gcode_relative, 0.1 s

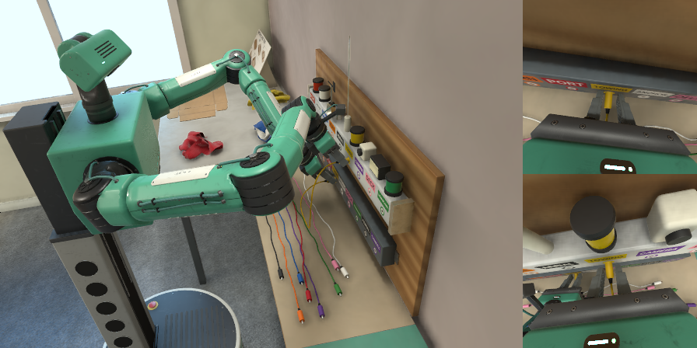R 687 -78 277, 58 2 -82, 3 -100 0, 21. L 700 72 108, 65 -3 -76, -4 -100 0, 26. Base. Camera 374 -1021 913, 7 83 -56, 98 -15 -10

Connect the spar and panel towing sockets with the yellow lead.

T1 G91 G1 X-1.8 Y0.2 Z1.8
T2 G91 G1 X-1.1 Y0.0 Z1.1 A0.0 B0.0 C0.0 S25.8
M100 (base) -0.5 0.0 0.0
